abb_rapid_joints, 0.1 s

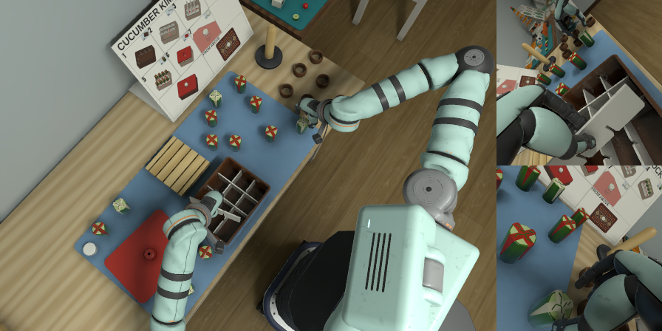R joints 81 99 -83 137 -154 74 -110, 451 -326 85, 0 0 -100, 96 -27 0, 28, tips 13 12 104, 13 67 106, 5 37 62. L joints 65 42 -35 110 106 -96 21, 484 46 129, 0 0 -100, -24 97 0, 0, tips 13 -33 104, 18 -45 105, 4 -45 105. Torso joints 169. Base. Camera 300 165 1105, 18 -26 -95, -80 -60 1
T_ROB_R: MoveAbsJ [81.3,99.3,-83.2,137.5,-154.4,74.1,-110.0], vmax, fine, tool0;
T_ROB_R: g_MoveTo 27.9;
T_ROB_R: Set_thumb [12.8,11.5,104.5];
T_ROB_R: Set_index [13.1,67.5,105.7];
T_ROB_R: Set_middle [5.1,36.7,62.4];
T_ROB_L: MoveAbsJ [65.2,41.9,-34.8,110.0,106.3,-96.2,20.6], vmax, fine, tool0;
T_ROB_L: g_MoveTo 0.0;
T_ROB_L: Set_thumb [12.7,-33.4,104.3];
T_ROB_L: Set_index [18.0,-44.6,105.5];
T_ROB_L: Set_middle [3.9,-44.9,105.4];
Set_torso [169.4];
Set_base [0.0,0.0,0.0];

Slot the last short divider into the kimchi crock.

T_ROB_R: MoveAbsJ [81.4,99.3,-83.2,137.6,-154.5,74.2,-110.0], vmax, fine, tool0;
T_ROB_R: g_MoveTo 28.1;
T_ROB_R: Set_thumb [13.0,11.9,104.7];
T_ROB_R: Set_index [13.1,67.6,105.9];
T_ROB_R: Set_middle [5.1,35.9,62.4];
T_ROB_L: MoveAbsJ [61.8,41.7,-32.9,111.1,104.4,-93.7,17.9], vmax, fine, tool0;
T_ROB_L: Set_thumb [13.4,-42.4,101.1];
T_ROB_L: Set_index [17.7,-38.7,102.8];
T_ROB_L: Set_middle [4.0,-41.2,103.7];
Set_base [0.0,0.2,0.0];
